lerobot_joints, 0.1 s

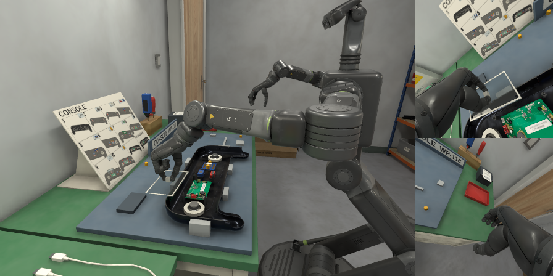R joints 85 79 -68 128 -111 78 -129, 418 -311 169, 0 0 -100, 100 -1 0, 60, tips 15 9 125, 21 84 126, 4 84 125, -12 84 122, -28 87 109. L joints -15 89 15 102 68 -56 35, 448 527 86, 0 0 -100, -96 -29 0, 2, tips 15 -34 124, 17 -57 126, 6 -45 63, -10 -42 56, -22 -41 51. Torso joints 273. Base. Camera 52 1052 428, 43 -85 -32, -89 -45 1
{"right_j1.pos": 85.3, "right_j2.pos": 78.5, "right_j3.pos": -67.9, "right_j4.pos": 128.3, "right_j5.pos": -110.7, "right_j6.pos": 78.1, "right_j7.pos": -129.5, "right_grip.pos": 63, "right_thumb_x.pos": 15.1, "right_thumb_y.pos": 9.2, "right_thumb_z.pos": 124.6, "right_index_x.pos": 20.7, "right_index_y.pos": 84.5, "right_index_z.pos": 125.7, "right_middle_x.pos": 3.9, "right_middle_y.pos": 84.3, "right_middle_z.pos": 125.4, "right_ring_x.pos": -12.3, "right_ring_y.pos": 84.4, "right_ring_z.pos": 121.9, "right_little_x.pos": -27.7, "right_little_y.pos": 87.2, "right_little_z.pos": 109.3, "left_j1.pos": -14.6, "left_j2.pos": 88.8, "left_j3.pos": 15.2, "left_j4.pos": 101.6, "left_j5.pos": 68.4, "left_j6.pos": -55.9, "left_j7.pos": 34.5, "left_grip.pos": 2, "left_thumb_x.pos": 15.4, "left_thumb_y.pos": -34.1, "left_thumb_z.pos": 123.8, "left_index_x.pos": 16.7, "left_index_y.pos": -57.4, "left_index_z.pos": 125.6, "left_middle_x.pos": 6.1, "left_middle_y.pos": -44.8, "left_middle_z.pos": 63.3, "left_ring_x.pos": -9.8, "left_ring_y.pos": -42.0, "left_ring_z.pos": 56.4, "left_little_x.pos": -21.9, "left_little_y.pos": -41.3, "left_little_z.pos": 51.3, "t1.pos": 273.0, "forward.pos": 0.0, "left.pos": 0.0, "turn_left.pos": 0.0}

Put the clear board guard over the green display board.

{"right_j1.pos": 85.3, "right_j2.pos": 78.6, "right_j3.pos": -67.9, "right_j4.pos": 128.3, "right_j5.pos": -110.8, "right_j6.pos": 78.0, "right_j7.pos": -129.5, "right_grip.pos": 63, "right_thumb_x.pos": 15.1, "right_thumb_y.pos": 9.4, "right_thumb_z.pos": 124.6, "right_index_x.pos": 20.7, "right_index_y.pos": 84.4, "right_index_z.pos": 125.8, "right_middle_x.pos": 4.0, "right_middle_y.pos": 83.9, "right_middle_z.pos": 125.3, "right_ring_x.pos": -12.2, "right_ring_y.pos": 84.6, "right_ring_z.pos": 121.5, "right_little_x.pos": -27.7, "right_little_y.pos": 87.6, "right_little_z.pos": 109.2, "left_j1.pos": -16.7, "left_j2.pos": 75.1, "left_j3.pos": 28.1, "left_j4.pos": 115.1, "left_j5.pos": 59.4, "left_j6.pos": -72.2, "left_j7.pos": 35.3, "left_grip.pos": 0, "left_thumb_x.pos": 17.2, "left_thumb_y.pos": -50.4, "left_thumb_z.pos": 118.3, "left_index_x.pos": 19.0, "left_index_y.pos": -41.5, "left_index_z.pos": 119.0, "left_middle_x.pos": 6.1, "left_middle_y.pos": -44.8, "left_middle_z.pos": 63.2, "left_ring_x.pos": -9.9, "left_ring_y.pos": -42.1, "left_ring_z.pos": 56.3, "left_little_x.pos": -21.4, "left_little_y.pos": -40.6, "left_little_z.pos": 51.4, "t1.pos": 273.0, "forward.pos": 0.1, "left.pos": 0.1, "turn_left.pos": 0.0}
